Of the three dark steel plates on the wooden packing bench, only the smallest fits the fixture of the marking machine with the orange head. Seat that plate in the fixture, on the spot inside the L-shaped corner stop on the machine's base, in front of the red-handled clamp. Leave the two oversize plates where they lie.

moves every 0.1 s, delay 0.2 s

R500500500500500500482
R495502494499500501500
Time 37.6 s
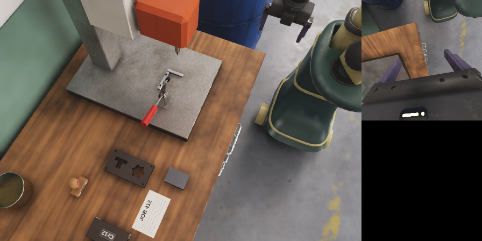C567 R577688404499600500592500460110e656631410

R488504485496500501500
R480507476494500502500
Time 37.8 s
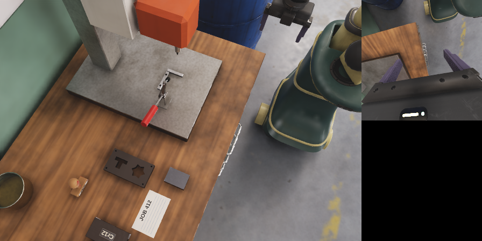C567 R577688403499600500592501460096e656631410

R474510468492500504500
R471511463491500504500
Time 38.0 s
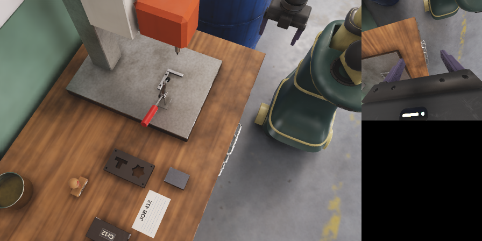C567 R574689399498600496592500460092e654632410

R469511461491500504500
R467512460490500504500
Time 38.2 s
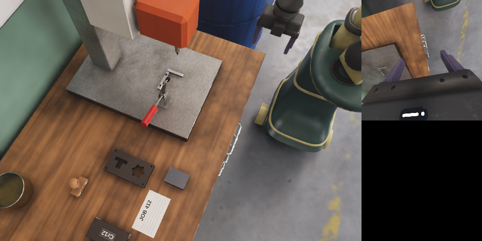C567 R568692392495599490592500460092e650632408

R468512459490500505500
R468512459490500505500
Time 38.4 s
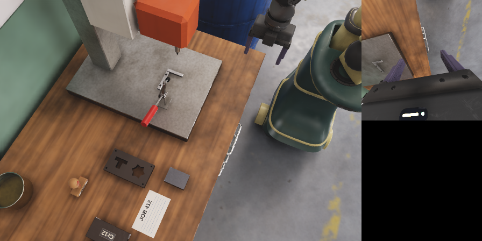C567 R561694383493598483592500460092e644634406

R468512459490500505500
R467512460489500505500
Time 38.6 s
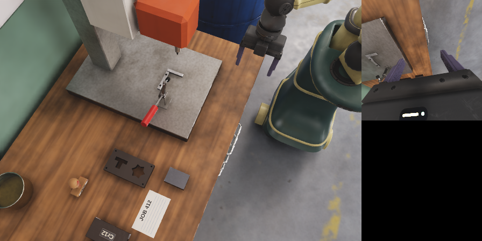C567 R554697374489597476592500460092e638635404

R468512460489500505500
R468512460490500505500
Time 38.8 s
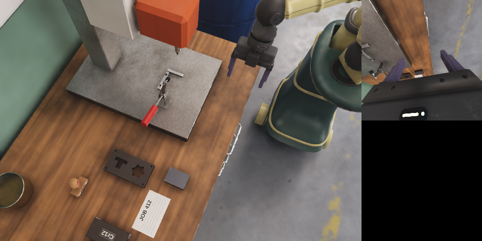C567 R547699366486594469592500460092e632638402

R468512460490501505500
R468512459490501505500
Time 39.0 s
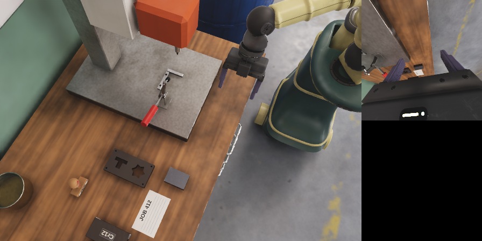C567 R540702357483591462592500460092e627641399

R468512460490500505500
R468513460490500505500
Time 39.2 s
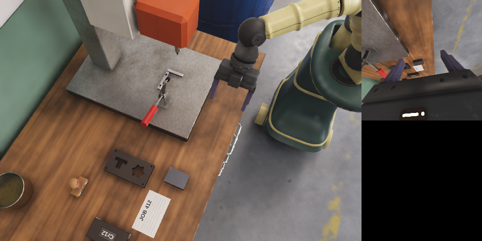C567 R533705348480587456591500459092e621644397

R468513460490500505500
R469513460490500504500
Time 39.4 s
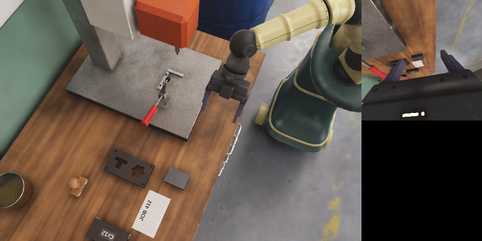C567 R526708339478583450592500460092e615648394

R469514461490500504500
R470515461490500505500
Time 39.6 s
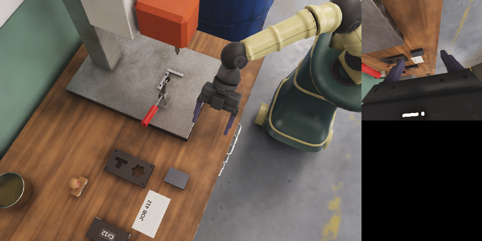C567 R519710331475579444592500460092e608654392

R472514463490500505500
R477513468491500504500
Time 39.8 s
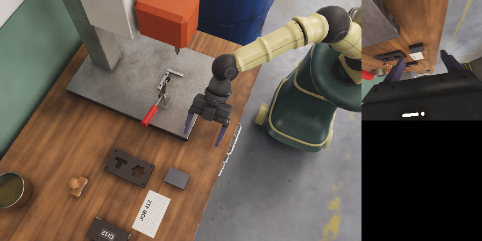C567 R512714322473574438592500460092e602660389

R481512475493501503500
R488507483
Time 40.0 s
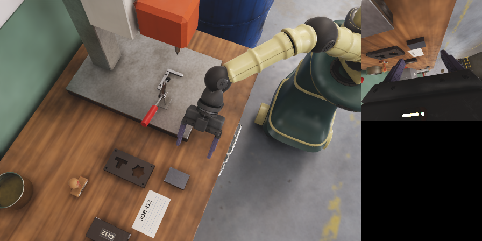C567 R507717315471569433592500460092e596667386

R495502493498500501500
R499499500499500501500
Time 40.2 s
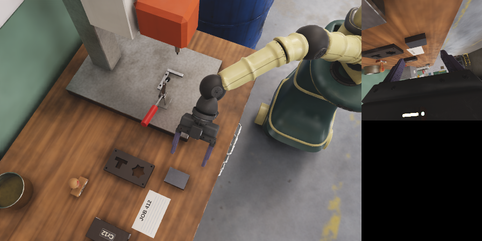C567 R503719310469565431591499459092e592673384

hold
R500500500
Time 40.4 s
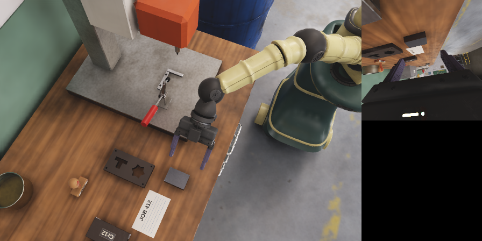C567 R502720309469565430591500459092e591675383

R497505497
R492512492
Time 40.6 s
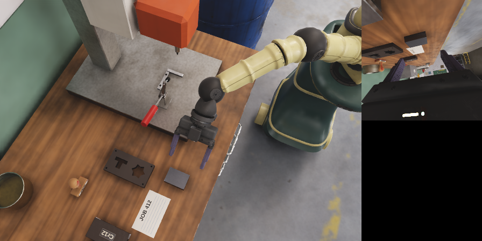C567 R502719309469564430591500459092e591675383

R488520487
R486524484
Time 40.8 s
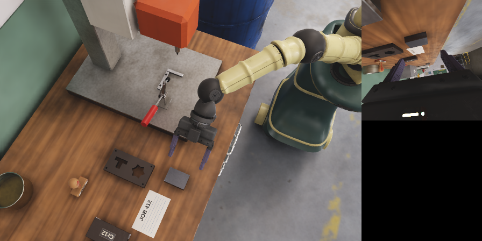C567 R501721308469564430591500459092e591676383

R488524484
R490522484
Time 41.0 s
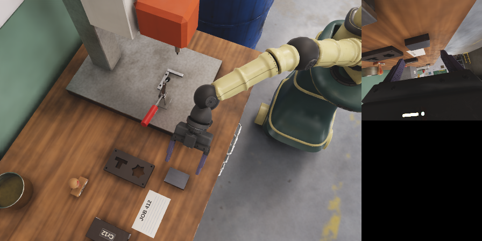C567 R498726305469564430591500459092e588681380

R492517486
R495513489
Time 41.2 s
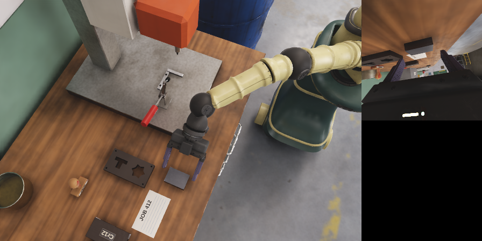C567 R496731301469565430591500459092e585689377

R497507494500500501500
hold
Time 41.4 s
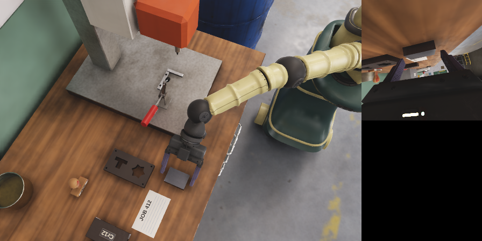C567 R494735298469565430591500459092e583697374

R500500499
hold
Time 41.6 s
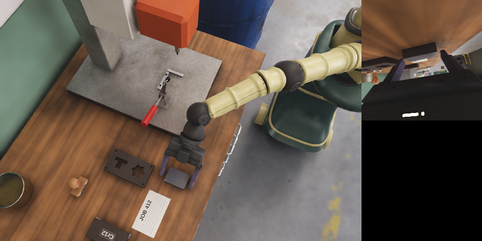C567 R494736297469564430591500459092e583700373

R500500500500500500460
R500500500500500500460
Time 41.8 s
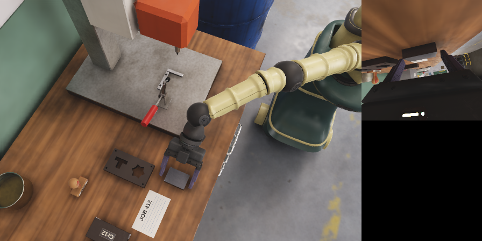C567 R494736297469564430591500459092e583701373

R500500500500500500460
R500500500500500500490
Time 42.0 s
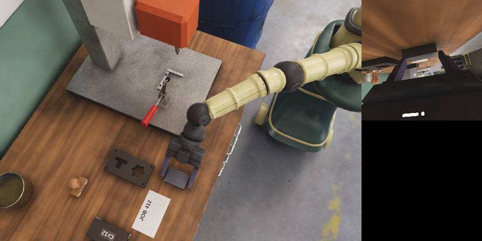C567 R494736297469564430591500459072e583701373

R500500500500500500490
R500500500500500500490
hold
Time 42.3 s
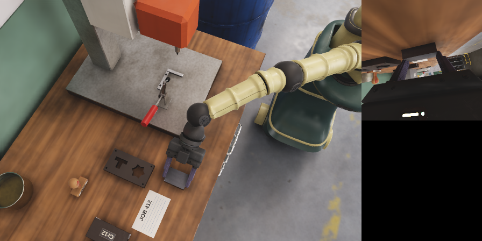C567 R494736297469564430591500459070e583701373

R500492502500502500500
R499481504500506500500
R499468508499510500500
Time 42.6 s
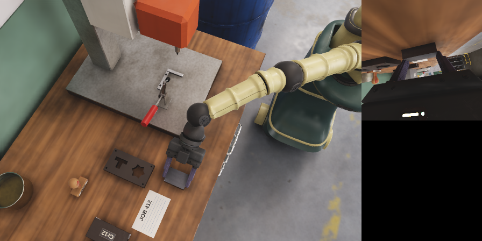C567 R494736297468564430591500459070e583701373

R501463514499514500500
R502465521500517501500
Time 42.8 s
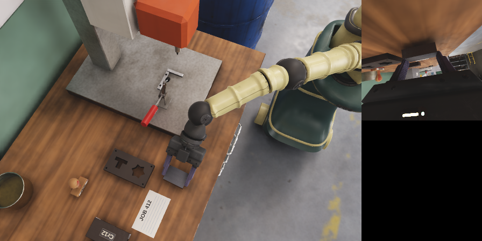C567 R493732298465565432589500454070e584697373

R503470526500519501500
R504475530500519500500
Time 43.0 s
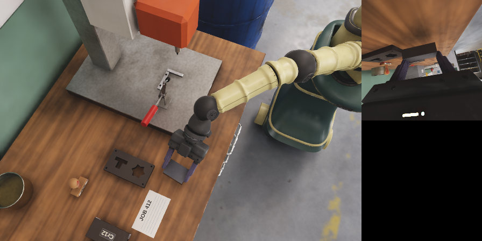C567 R494724302457564436583500444070e588688374

R505480532500519500500
R506483533500519500500
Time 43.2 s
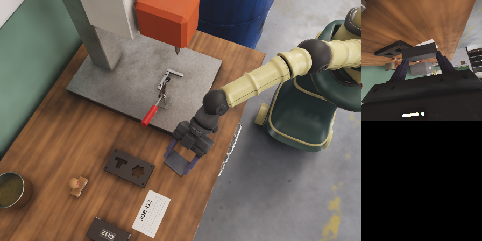C567 R494719307448564443574500433070e594677374

R507485533500519500500
R508487533500519500500
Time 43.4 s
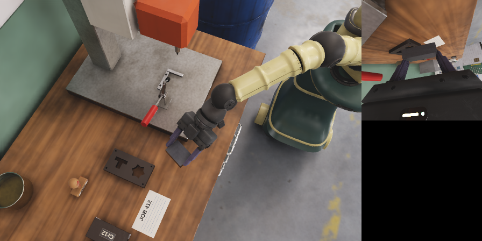C567 R495715315441564451563500423070e600669375

R508488533500519500500
R509489534500520500500
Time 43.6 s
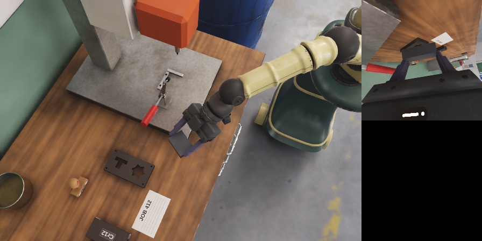C567 R497713322434564460552500414070e606663374

R509490534500520500500
R509491534501519501500
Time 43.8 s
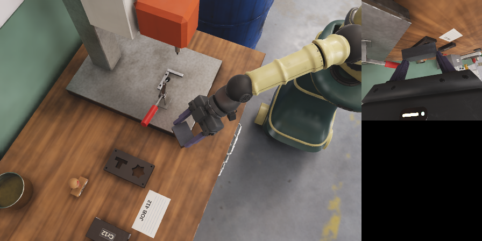C567 R499711329430564470539500408070e612659372

R509492535501519501500
R508492535500519500500
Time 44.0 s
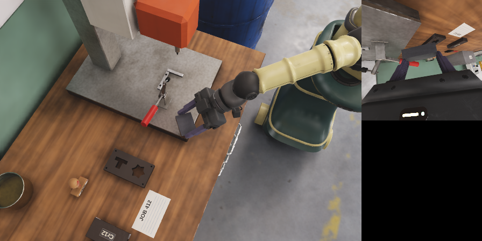C567 R501709336426564481525499403070e618657368

R507493537500520500500e515506478
R506495538501520500500e511510478
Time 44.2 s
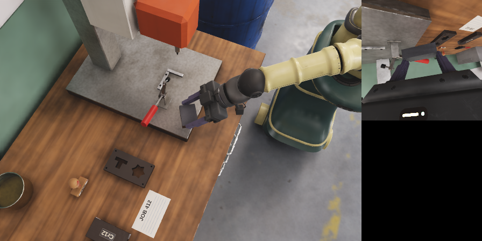C567 R503707344424564492511500401070e622656365

R505496538501519500500e506511481
R503496540501519501500
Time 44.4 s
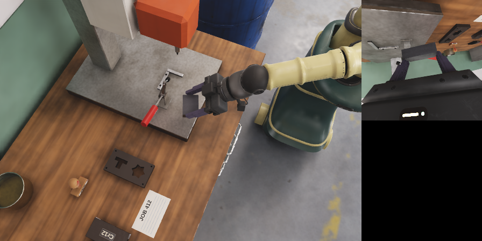C567 R504706353424564503496499400070e625657361

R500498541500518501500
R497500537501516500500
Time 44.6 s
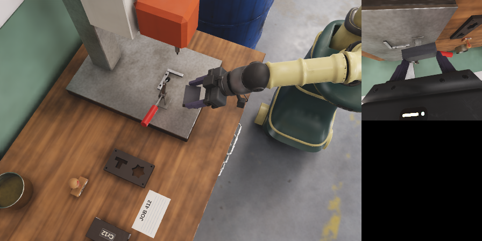C567 R505706361425565514481499402070e627659357

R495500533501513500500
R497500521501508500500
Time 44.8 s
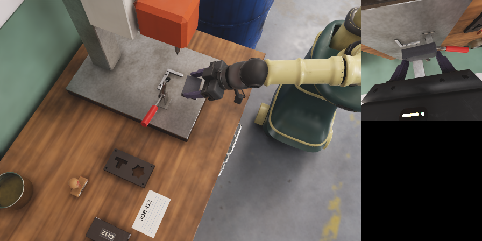C567 R505706370427564524469499405070e626661354

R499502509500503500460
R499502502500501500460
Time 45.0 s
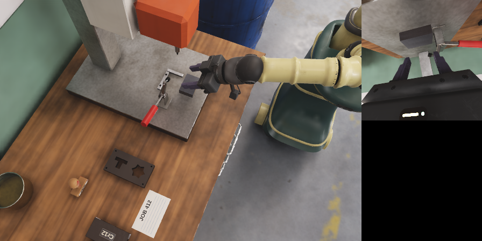C567 R504706376429564530461500408060e624664353

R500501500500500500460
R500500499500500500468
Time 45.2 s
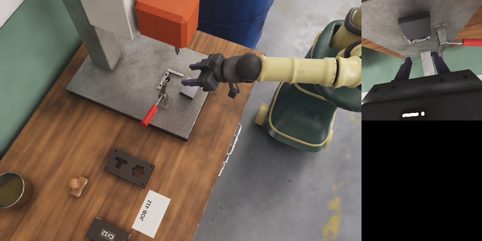C567 R504706377430564531459500409043e623664353

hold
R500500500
